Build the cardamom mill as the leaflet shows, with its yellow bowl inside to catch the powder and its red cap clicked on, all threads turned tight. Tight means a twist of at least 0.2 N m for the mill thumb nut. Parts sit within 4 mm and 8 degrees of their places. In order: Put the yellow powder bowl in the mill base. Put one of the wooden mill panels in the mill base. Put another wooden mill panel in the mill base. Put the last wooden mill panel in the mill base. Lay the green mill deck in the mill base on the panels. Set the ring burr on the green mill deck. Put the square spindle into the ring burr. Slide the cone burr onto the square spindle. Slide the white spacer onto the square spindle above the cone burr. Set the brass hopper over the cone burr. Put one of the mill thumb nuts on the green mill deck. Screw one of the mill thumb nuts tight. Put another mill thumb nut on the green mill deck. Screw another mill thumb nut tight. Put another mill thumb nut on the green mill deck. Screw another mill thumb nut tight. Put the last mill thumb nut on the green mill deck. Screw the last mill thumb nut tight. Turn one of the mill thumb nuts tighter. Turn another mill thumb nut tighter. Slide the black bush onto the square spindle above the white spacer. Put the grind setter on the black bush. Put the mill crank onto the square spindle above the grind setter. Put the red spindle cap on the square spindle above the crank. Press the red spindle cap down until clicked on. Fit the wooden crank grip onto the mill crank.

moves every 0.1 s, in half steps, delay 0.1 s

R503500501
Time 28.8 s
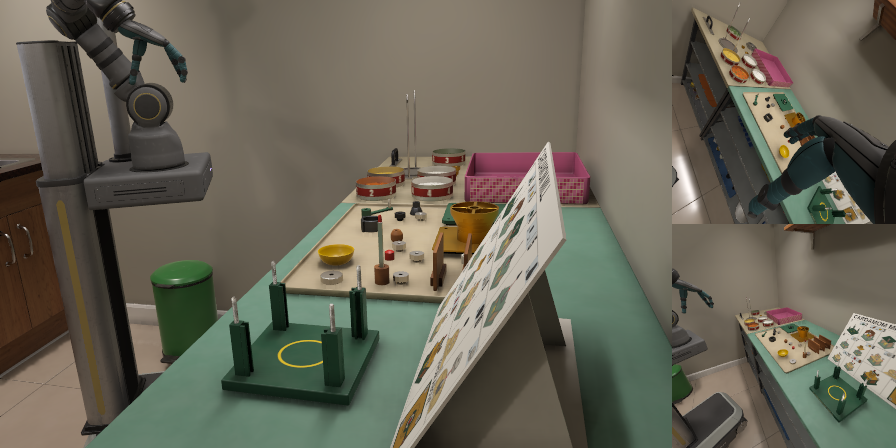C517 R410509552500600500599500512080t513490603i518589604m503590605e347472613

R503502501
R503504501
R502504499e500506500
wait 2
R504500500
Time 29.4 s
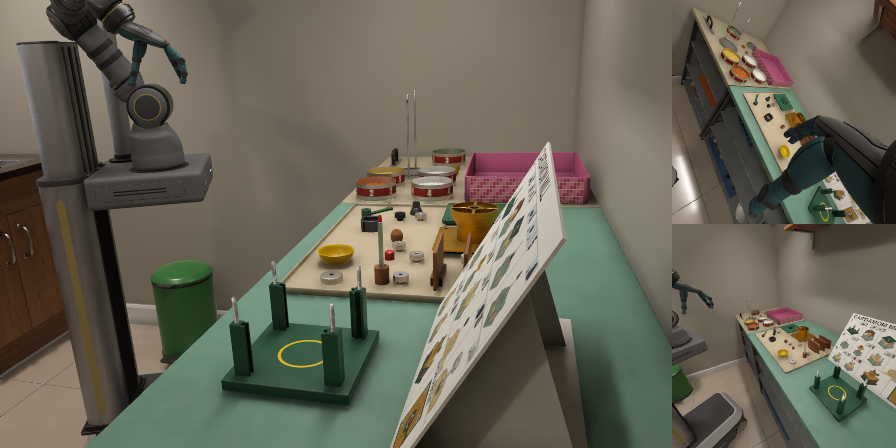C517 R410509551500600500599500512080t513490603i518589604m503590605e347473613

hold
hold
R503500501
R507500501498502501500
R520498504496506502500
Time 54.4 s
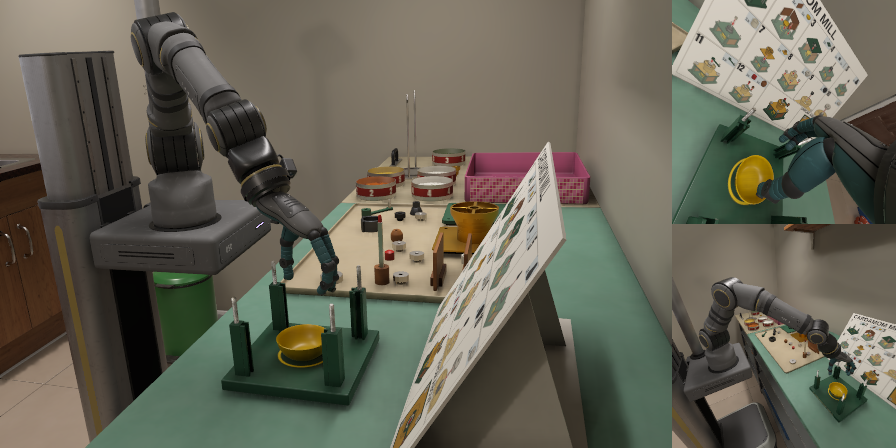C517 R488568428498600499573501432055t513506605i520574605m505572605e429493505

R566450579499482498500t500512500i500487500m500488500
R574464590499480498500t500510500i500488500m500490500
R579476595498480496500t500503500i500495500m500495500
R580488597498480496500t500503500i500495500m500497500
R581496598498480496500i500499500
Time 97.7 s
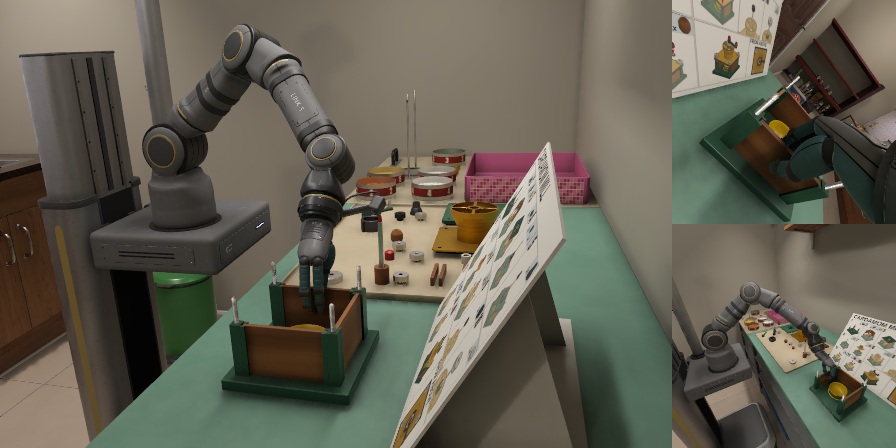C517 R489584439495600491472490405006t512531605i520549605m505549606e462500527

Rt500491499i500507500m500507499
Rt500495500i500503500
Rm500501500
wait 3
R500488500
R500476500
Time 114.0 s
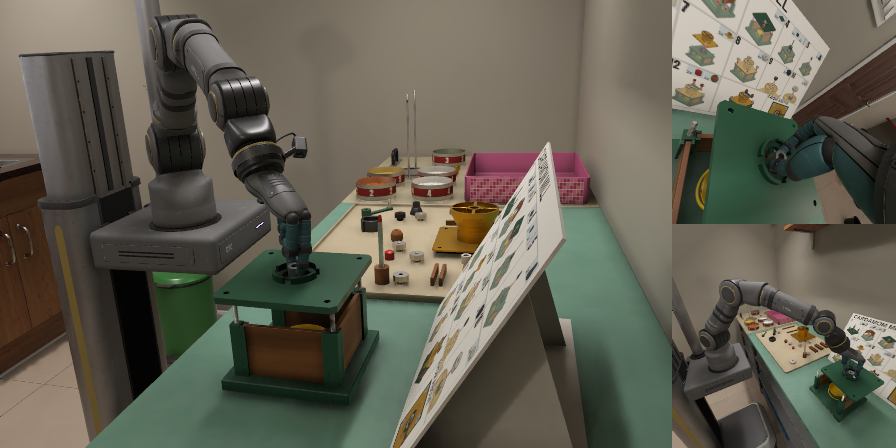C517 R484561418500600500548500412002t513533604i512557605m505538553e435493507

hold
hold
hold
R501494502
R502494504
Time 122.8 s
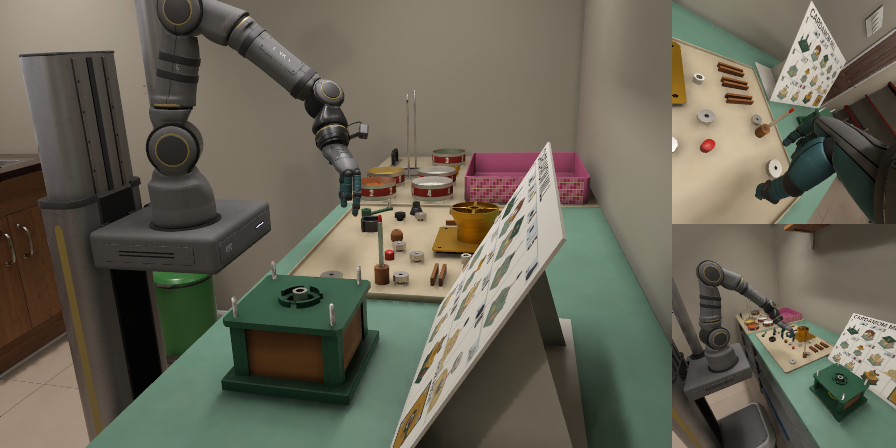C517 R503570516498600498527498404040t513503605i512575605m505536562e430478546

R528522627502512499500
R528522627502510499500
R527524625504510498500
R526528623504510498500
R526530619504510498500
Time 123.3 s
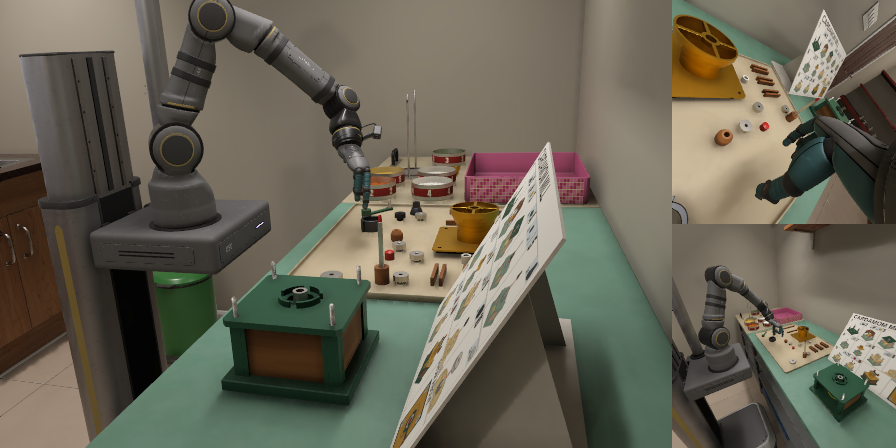C517 R510575545499600499518499402040t513503605i512575605m505536562e440482554

R522530603502510499500
R520526584502508499500
R513522563502506499500
R510516542
R504508522
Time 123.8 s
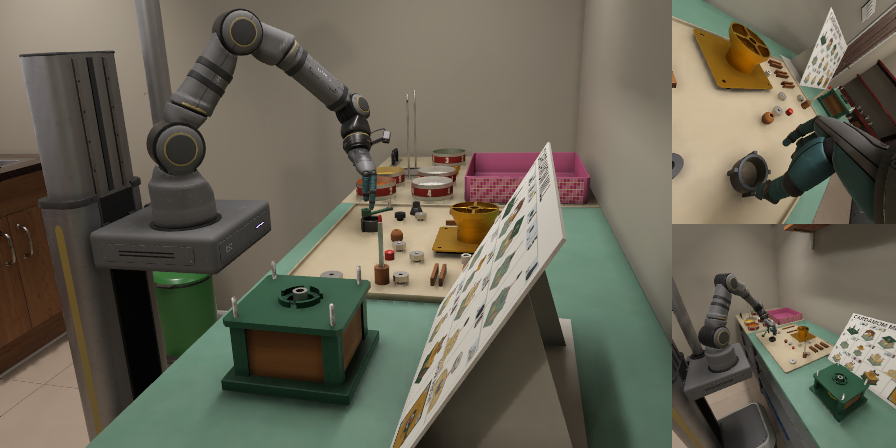C517 R514581566500600500511500401040t513503605i512575605m505536562e450489563

hold
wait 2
R501500497
hold
R501508497
R502518495500502500500
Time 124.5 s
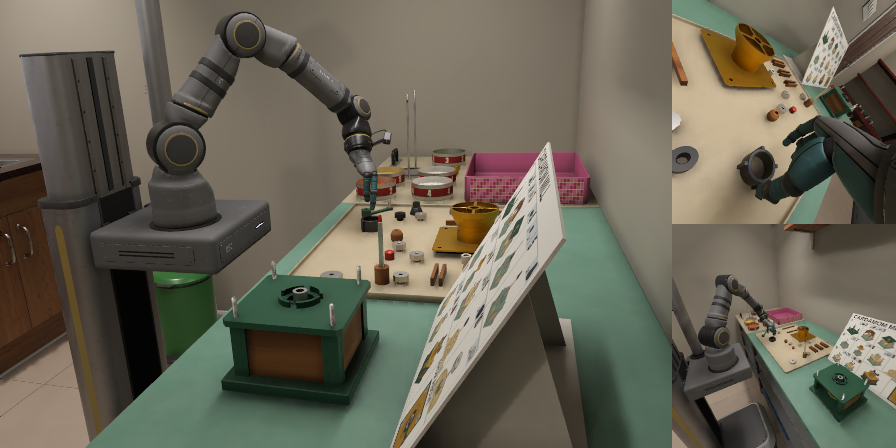C517 R515582568500600500511500401040t513503605i512575605m505536562e452490565

R504532494
R505542493
R504544494e524520504
R502536495
R501524497
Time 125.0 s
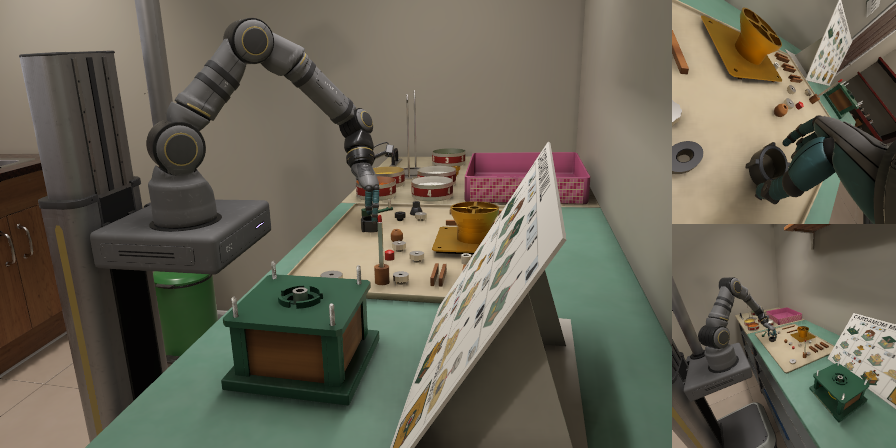C517 R515590568500600500510500401040t513503605i512575605m505536562e455493566

hold
hold
Rt500498499i500497500
Rt500502499i500494500
Ri500494500
Rt500505500i500494500
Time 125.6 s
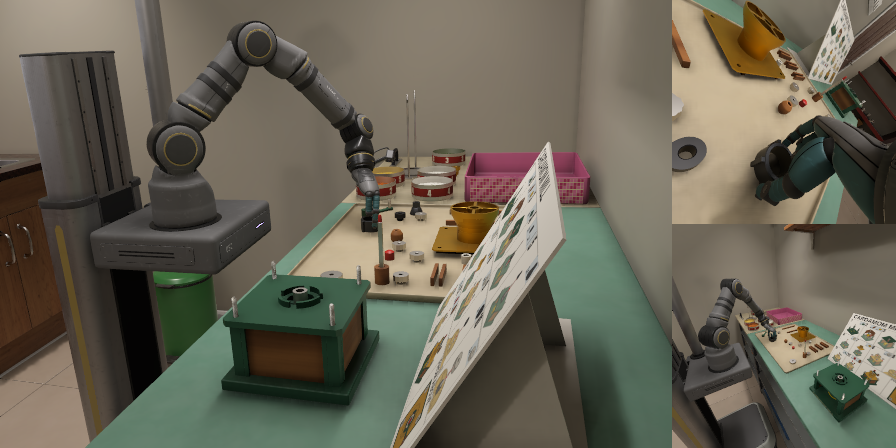C517 R515593568500600500511500401037t513504604i512571605m505536562e457495566

Rt500505500i500494500
Rt500505500i500495500
Rt500505500i500500501
Rt500501500i501499500
Rt500508500i501491499m500500499
Rt501515499i502483497m500500497
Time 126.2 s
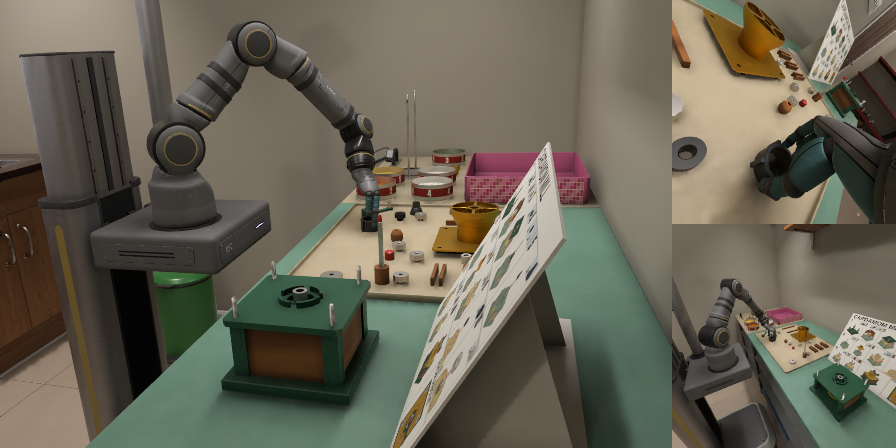C517 R515593568500600500511500401030t513509604i513567606m505536562e457495566

Rt501519497i502480496
Rt501519497m500500497
Rt501521497i501480496m500500497
hold
Rm500500497
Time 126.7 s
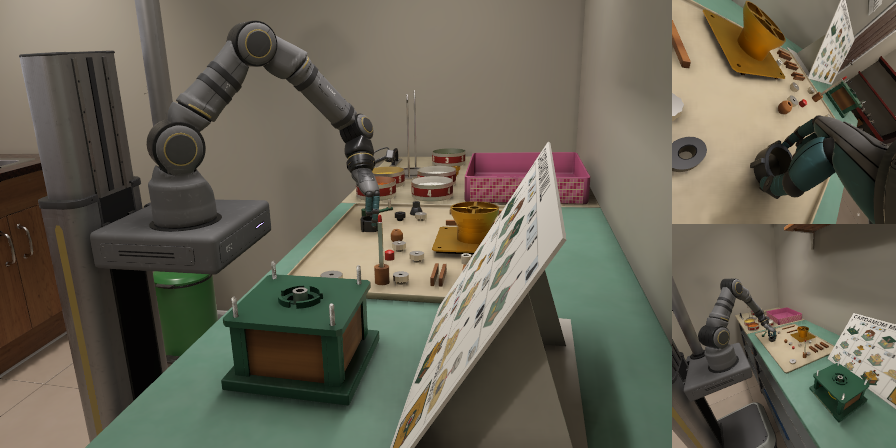C517 R515593568500600500511500401027t513511605i512564605m505537558e457495566

Ri503480495
hold
Rm500500498
hold
R500500496
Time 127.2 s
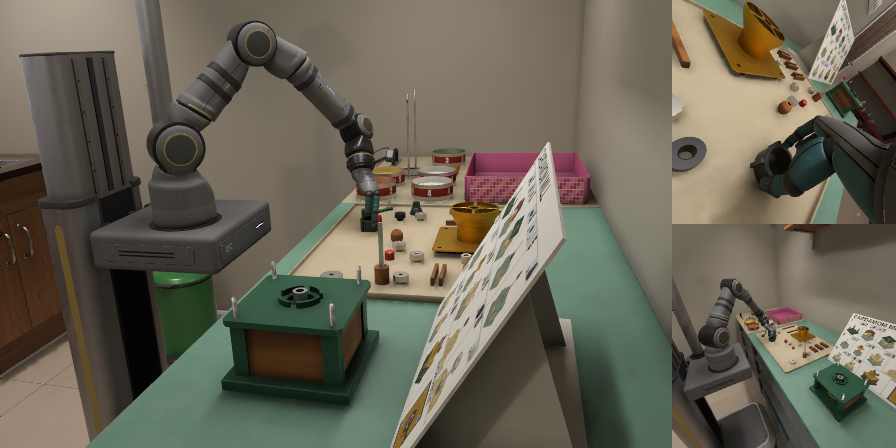C517 R515593568500600500511500401027t513511605i513564605m505537554e457495566

Rm500501499
hold
hold
R502486495
R502472490500498500500
R507454479
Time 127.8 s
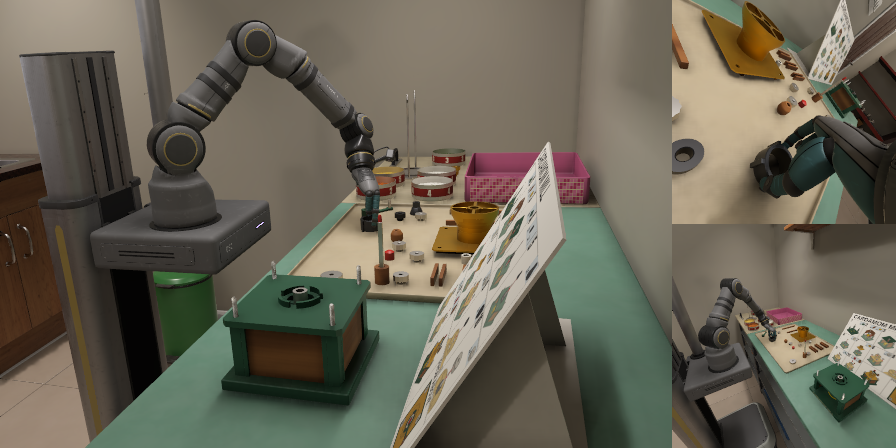C517 R516592567500600500511500401028t513510605i513564605m505537553e457494566

R511442463500494500500
R518430442500492500500
R521426427500490500500
R525430407500490500500
R529438394500488500500
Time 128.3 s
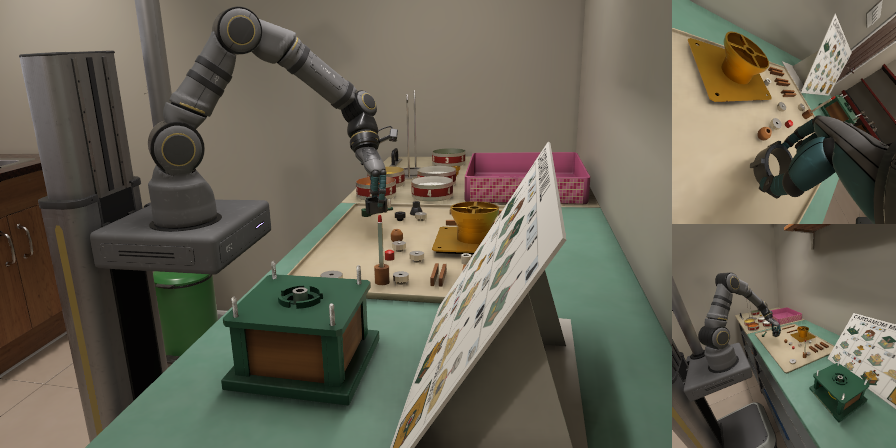C517 R519578556500600500516501401028t513510605i513564605m505537553e451488560

R530446382500488500500
R529452378500488500500
R525458376500488500500
R522462375499486498500
R517466373499486498500
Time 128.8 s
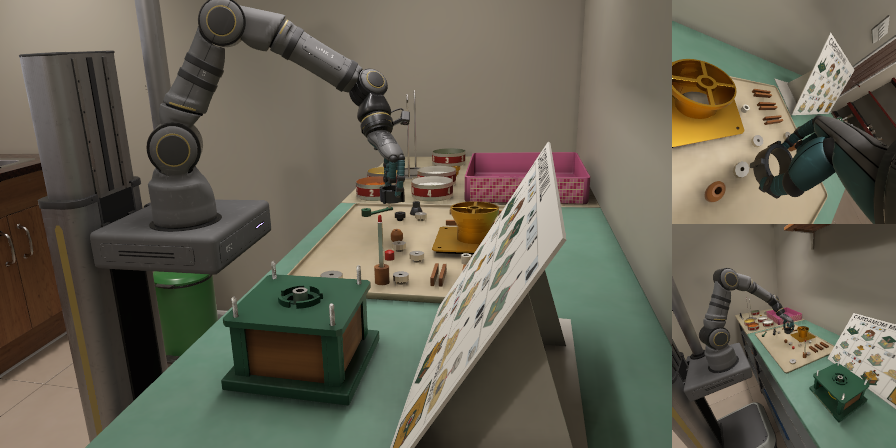C517 R525566529500600501526501403028t513510605i513564605m505537553e446484551

R510466372499488498500
R503468371500488500500
R496470372500488500500
R487472372500486500500
R479474374497486499500
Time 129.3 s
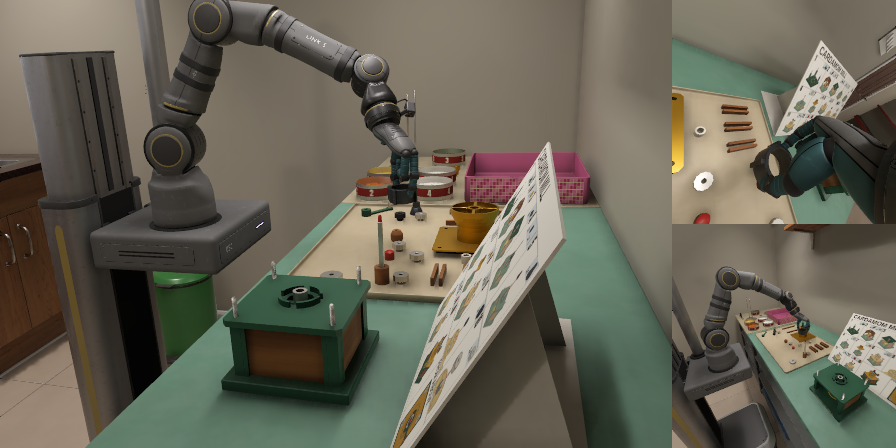C517 R527560502500600501534501406028t513510605i513564605m505537553e445483543

R470476374497488499500
R462478376500488500500
R454480377500488500500
R447482381500486500500
R438484386500486500500t502521496i502481496m500500499
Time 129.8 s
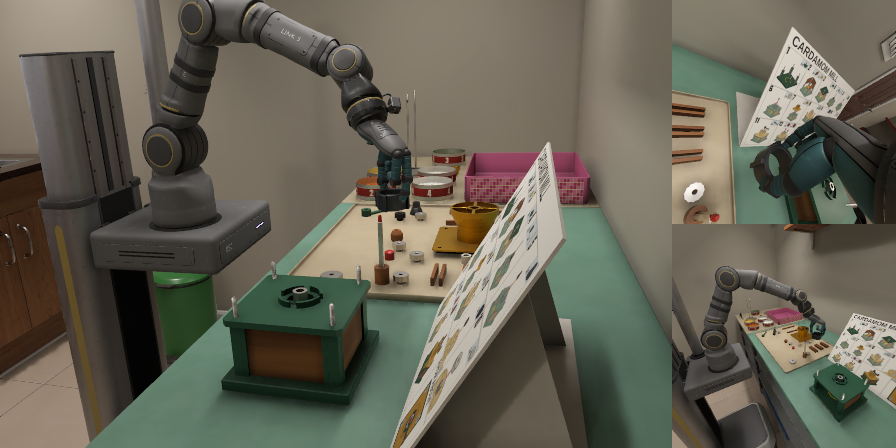C517 R519554471500600500545500411028t513510605i513564605m505537553e443483535

R433486388500488500500
R429490390500488500500
R426494392498488501500
R421498396497486499500
R420504399499486498500
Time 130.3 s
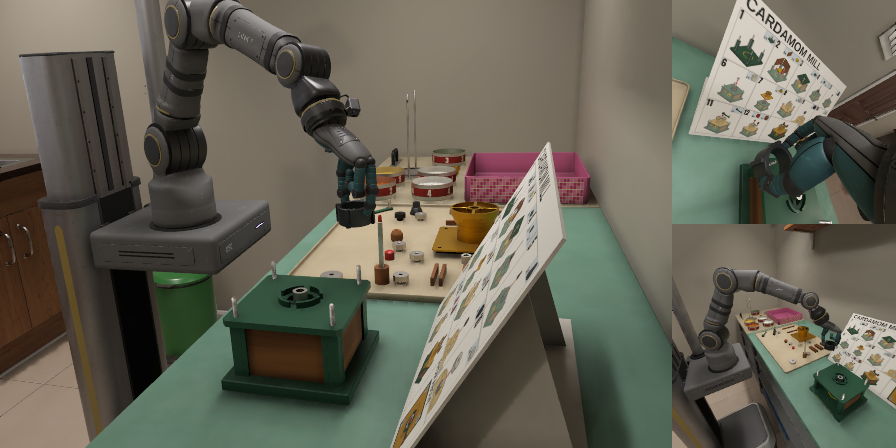C517 R505552448500600500553501415027t514511605i513565605m505537552e438485524

R426518410500488500500
R434532421500490500500
R448542441498492501500
R460542455500494500500
R476540474500496500500
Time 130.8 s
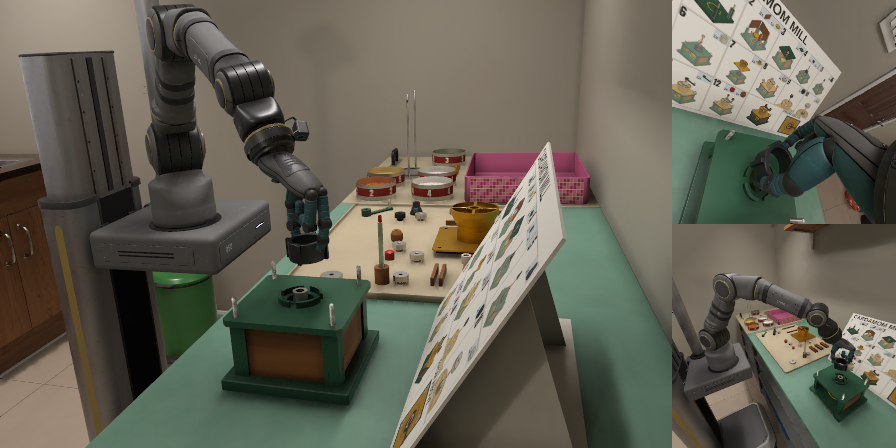C517 R488557428500600500560500420027t514511605i513565605m505537552e433489512

R488534486
R496522496498498501500
hold
hold
hold
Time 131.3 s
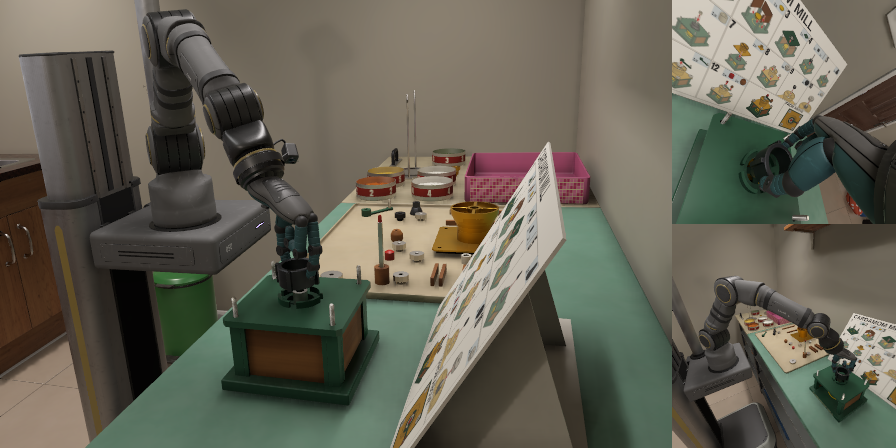C517 R485564424500600499562500421027t514511605i513565605m505537552e432492508

hold
hold
R501498502
hold
hold
R503498501
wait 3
R501500502
R501504502499496503500
R501510502
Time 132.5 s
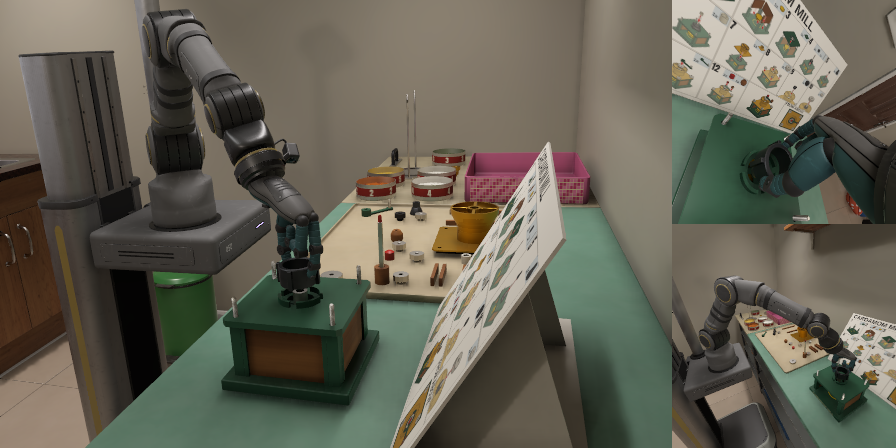C517 R485564424500600499562500421027t514511605i513565605m505537552e432491508

R501512502497494504500
R501512502
R501510502
R501512502
R501512502
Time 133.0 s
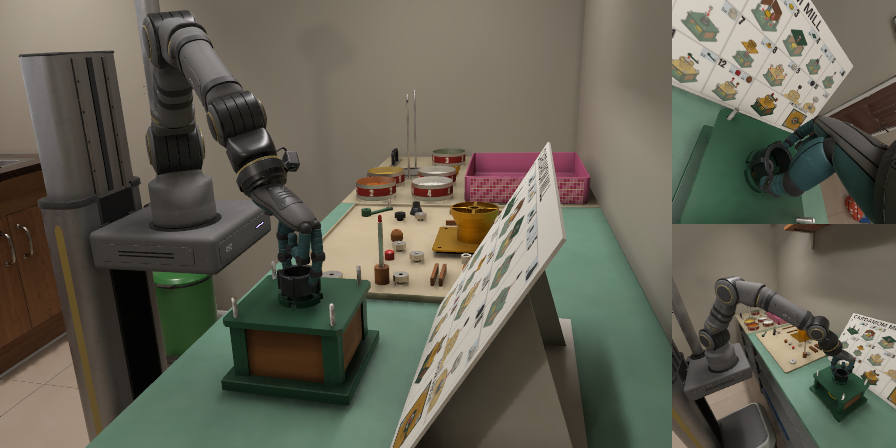C517 R485567424498600498564500423027t514511605i513565605m505537552e432492508

R500512500
R500512500
R500510500
hold
hold
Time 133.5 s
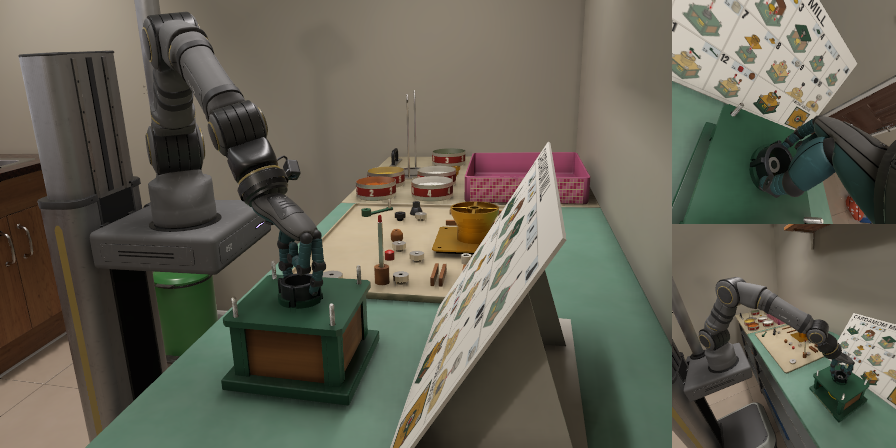C517 R485570425498600498564500423027t514511605i513565605m505537552e432493507

hold
Rt500510499i501490499
Rt500499500i500499500
Ri500501500
Rt500499500i500501500
Rt500499500i500502500
Rt500498500i500502500
Rt500493500i500508500m500499504
Rt500494500m500500505
Rt499497500m500500505
Rm500500505
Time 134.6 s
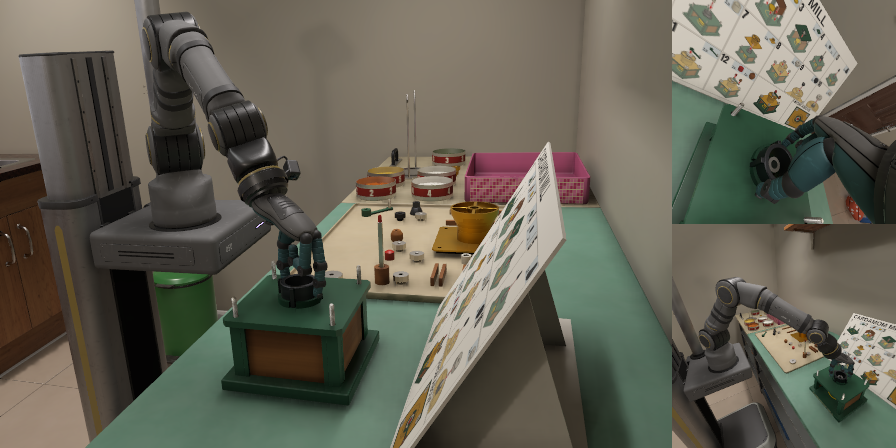C517 R485570425498600498564500423040t513503605i513574606m505537556e432493507

Rm500500505
hold
hold
R503488501m500500501
R505476502t500501500i500499500
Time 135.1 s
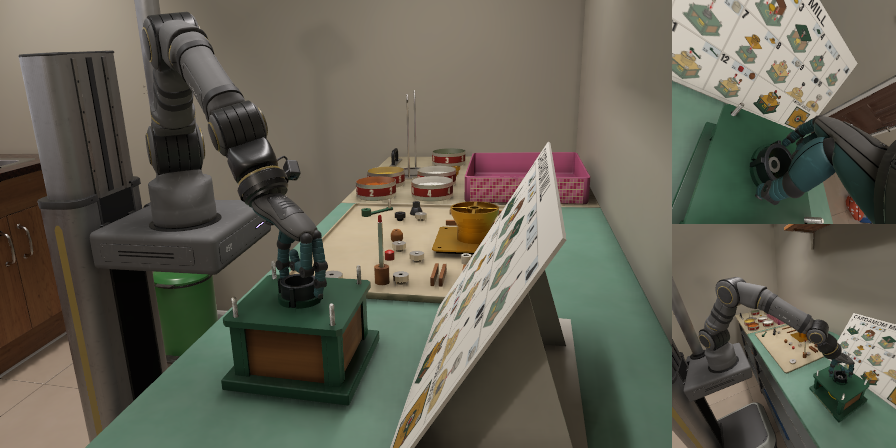C517 R485570425498600498564500423040t513503605i513575606m505537562e432493507

R515460508501504497500t500507500i500493500
R526452516503510496500t500510500i500490500
R543444528504516494500t500510500i500490500
R558440536505522493500t500509500i500490500
R573444548506526490500t500509500i500494500
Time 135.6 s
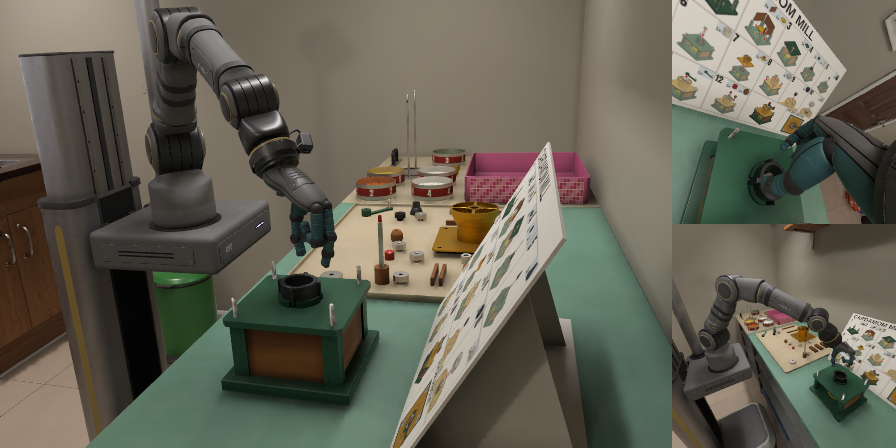C517 R490561427500600500560500420027t513512605i513566606m505537562e434490511

R581452560506530490500t500504500
R581462573505532488500t500503499i500492498
R577470582507534487500t500501500i500497500
R566478592507534487500t500504499i500495499
R552486599504534487500t501511498i501491498m500500498
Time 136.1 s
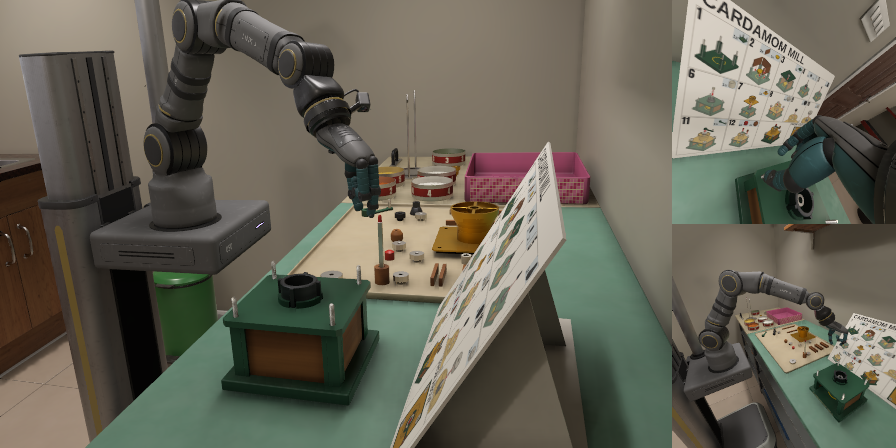C517 R507551442509600503540499408015t513519604i513556605m505537562e442487522

R533496606503534487500t500502500i500499500m500500501e488476562
R517504610502534486500t500499501i500504501m500500501
R500518612504532487500
R488532611504532485500
R478548603502534486500t500499500
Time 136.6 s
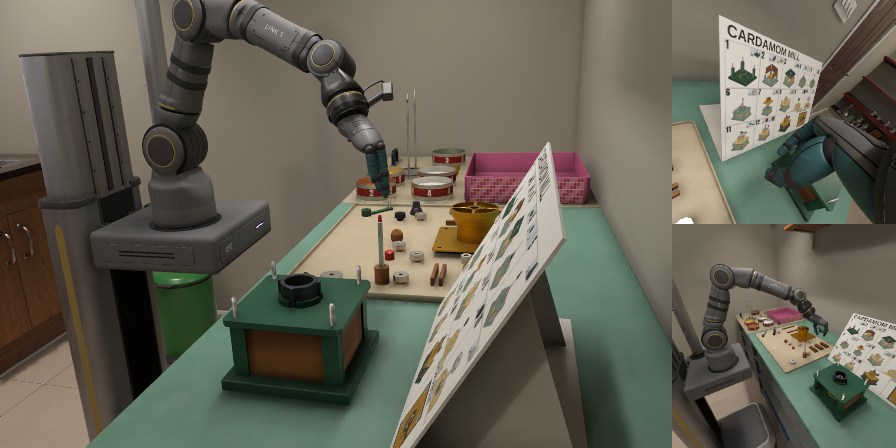C517 R514551469522598502512499401012t513522605i513557605m505537563e439482536

R472562592502534486500
R471578577500534487500
R476588564500534487500
R481588547499530489500
R488578533499526489500
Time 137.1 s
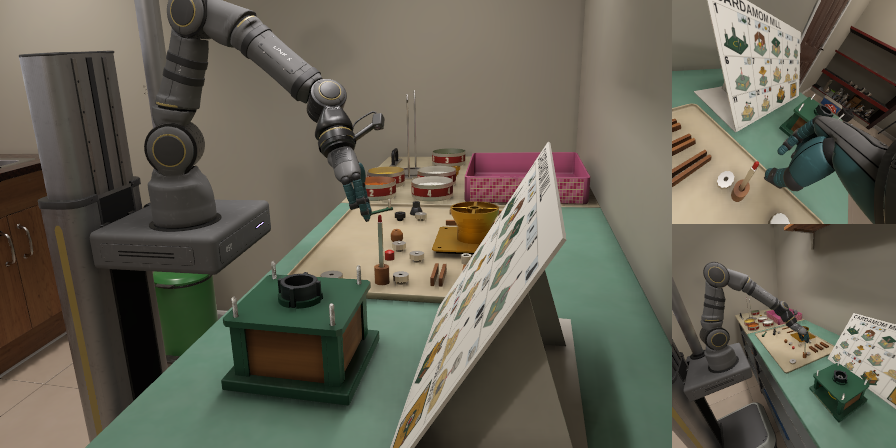C517 R509567488532595495486499401013t513521605i513558606m505537563e436480544

R491564518500520491500
R494548510499514494500
R497528504501508497500
hold
hold
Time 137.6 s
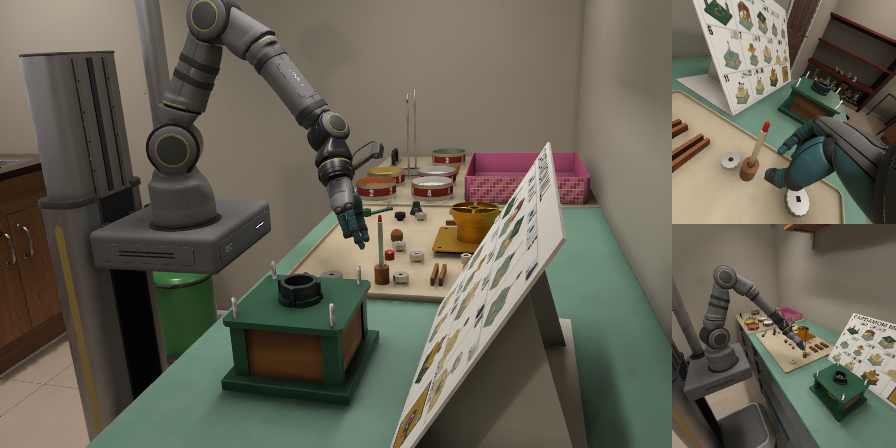C517 R507579491536593490474500403013t513521605i513558606m505537563e444483546

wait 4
R501500497
hold
hold
R499500498
hold
hold
R507506496
R517512494
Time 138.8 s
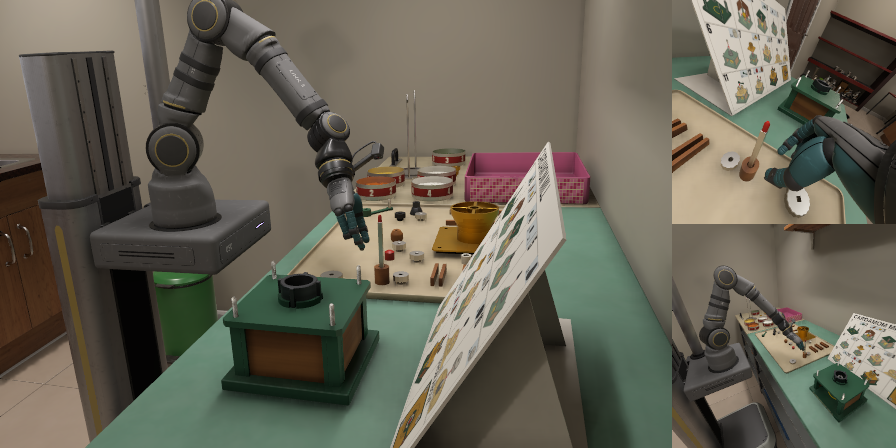C517 R507579491536593490474500404013t513521605i513558606m505537563e444483546

R527520491500498500500
R533524490
R531522491499498498500
R526516494
R515508495
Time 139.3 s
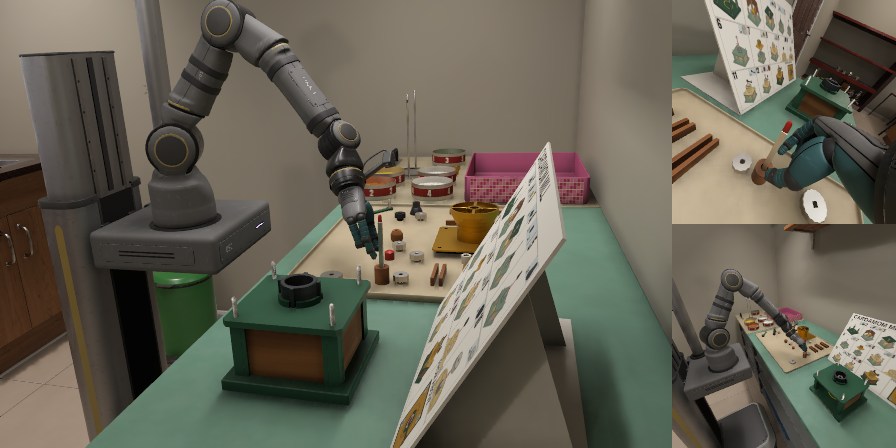C517 R513584490536593491475500403013t513521605i513558606m505537563e451487546

hold
hold
Rt500504500i500497500
R500500500t500506500i500495500
Ri500494500
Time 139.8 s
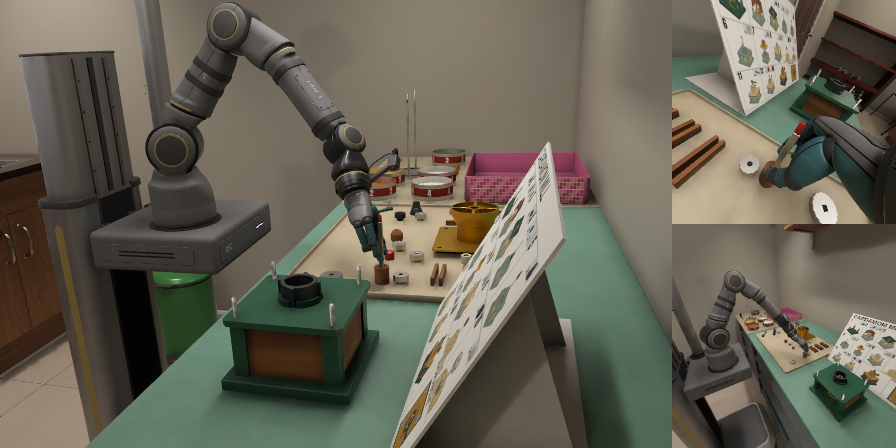C517 R515585489537592490475500403011t513523605i513557606m505537563e453488546

Rt500505500i500494500
Rt500505500i500494500
Rt500505500i501494500
Rt500505500i501494500
Rt500505500i501494500
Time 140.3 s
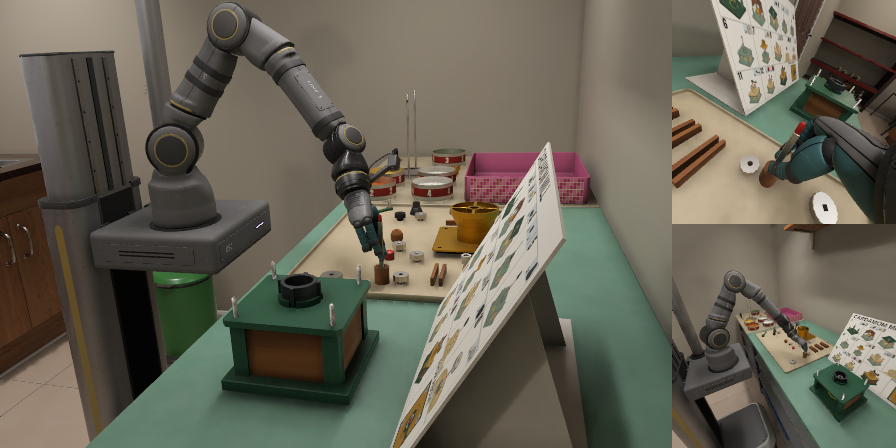C517 R515585489537592490475500403000t513530605i513548606m505537563e453488546

Rt500504498i500495498
Rt500509497i501491496m500500498
Rt501514494i502487494m500500497
Rt502516494
Rm500500497
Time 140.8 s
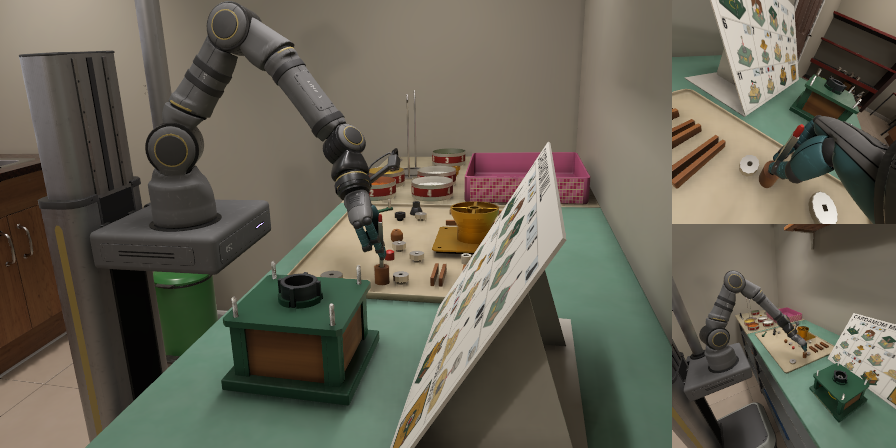C517 R515585489537592490475500403000t512531605i514545606m505537560e453488546

Rm500500497
Rt502513495
hold
Rm500500497
hold
R499496498
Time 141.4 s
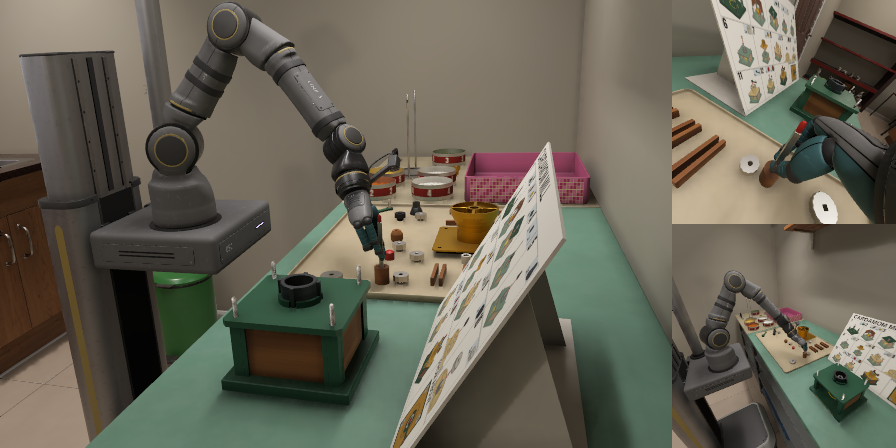C517 R515585489537592490475500403000t512532604i513546606m505537556e453488546

R499488498m500500498
R499474498
R500458500
R501442497
R497428490
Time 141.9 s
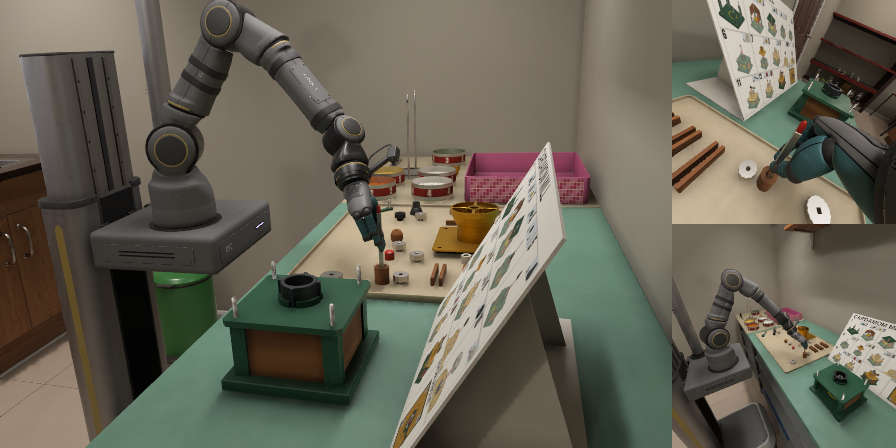C517 R515581489537592490475500403000t512532604i513546606m506537554e450486546

R492418479
R484418463
R476424447
R467436429
R461444414500502500500
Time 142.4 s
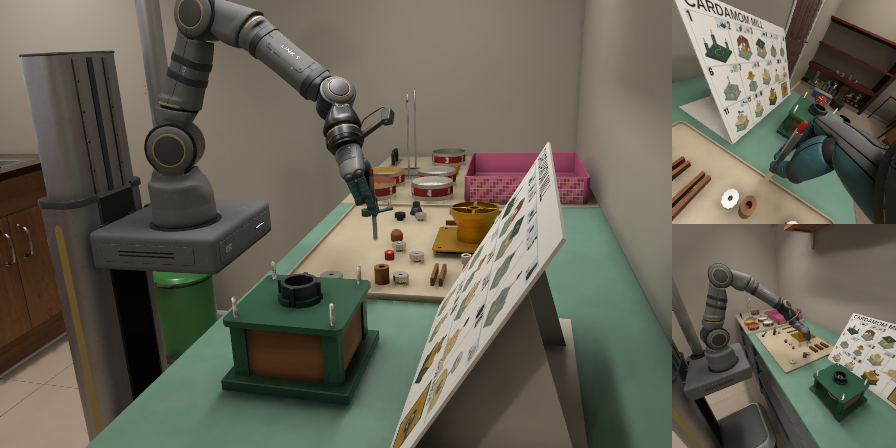C517 R512562482537592490475500403000t512532604i514546606m506537554e439481543

R456452403
R453458396
R452464394498502501500
R452468394
R450472395t503512495m500501499
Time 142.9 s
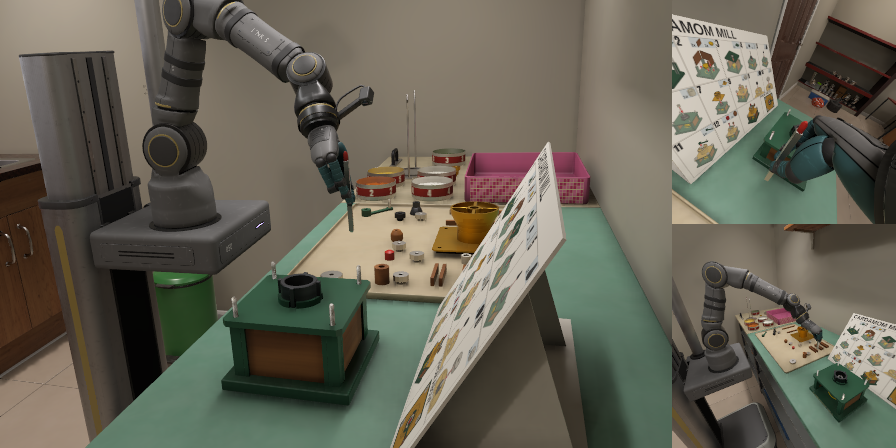C517 R501552459536593490474500404000t512532604i513546606m506537554e434480539

R449474394500502500500
R449480394
R453488396500502500500
R458506407
R464522424
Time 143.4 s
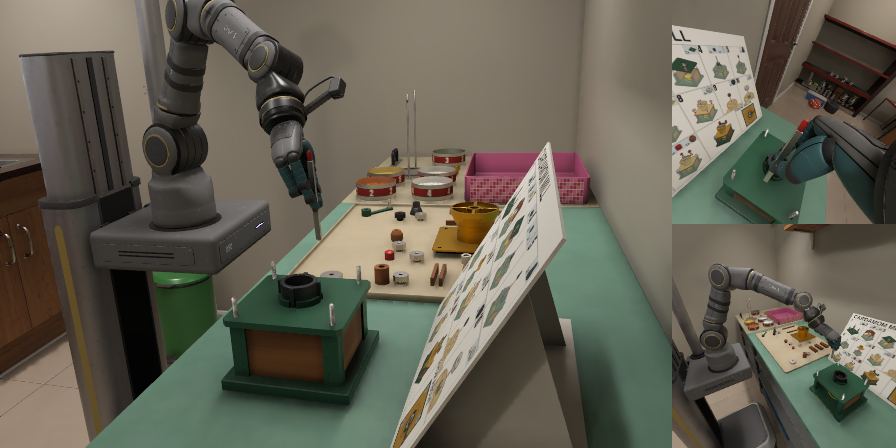C517 R490547435536593490472500404000t513532604i514546606m506538553e437482531

R473532442
R480536461
R489536479
R496532491500502500500
R501520497
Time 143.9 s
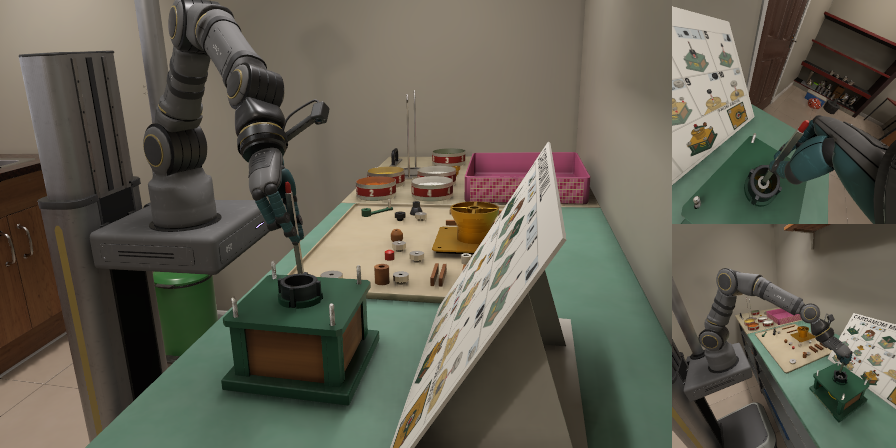C517 R485555425536593490472500404000t513532604i514546606m506538553e440486522

hold
R501502502
hold
hold
R500500500498500501500
R502502499494500505500
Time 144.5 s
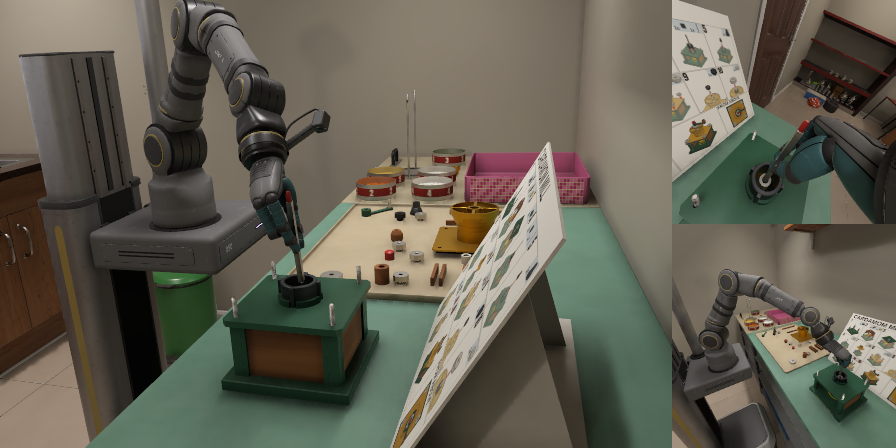C517 R485557425536593489471500404000t513532604i514546606m506538553e441487522

R502506499489498510500
R502510499487498511500
R502510499489500510500
R502510499494500505500
R500510500
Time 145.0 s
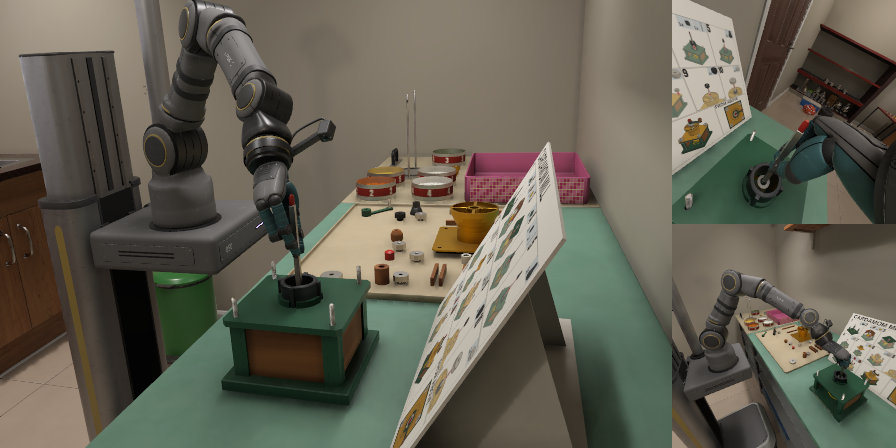C517 R485558424531594483472492404000t513532604i514546605m506538553e445488524

R500512500
R500512500
R500512500
R500512500
R500512500
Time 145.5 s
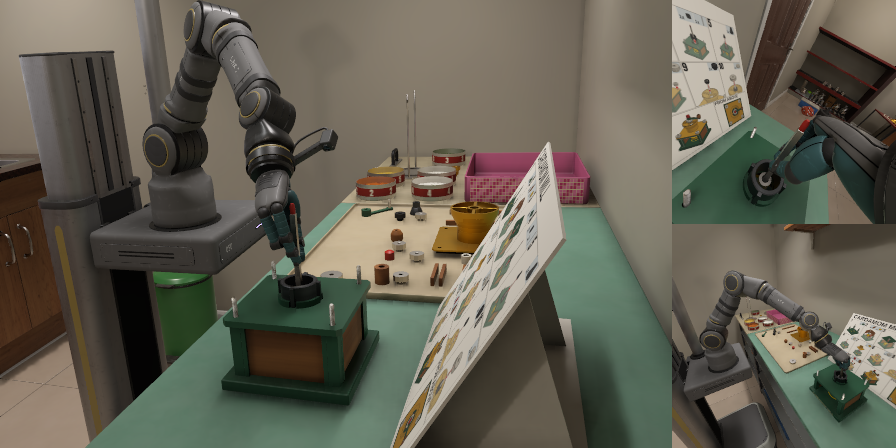C517 R485561424530594482472490404000t514532604i514546606m506538553e446489524

R502512499
Rt501512496i503486494
hold
hold
Rt501509497i500489495
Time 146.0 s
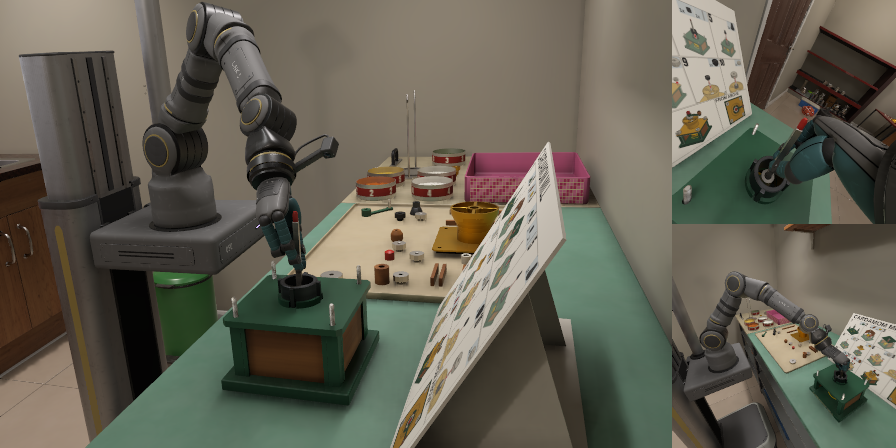C517 R485563424530594482473490404000t513532604i516546606m506538553e447490523

Rt501503499i499496499
Rt500499500i499501500
R500500500t500499500i499501500
Rt500498500i499502500
Rt500498500i499502500
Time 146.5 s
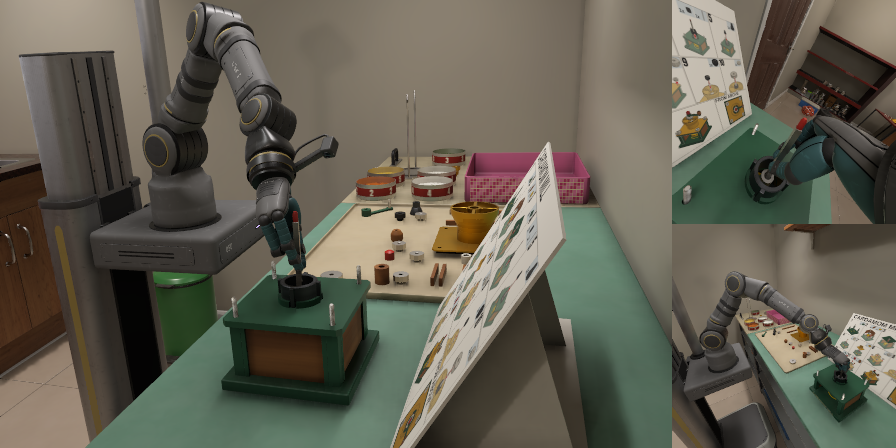C517 R485563424530594482472490404000t513530604i516547606m506538553e447490523

Rt500494500i499507500m500500501
Rt500493500i499508499m500499505
hold
Ri499504500m500500505
Rm500500505
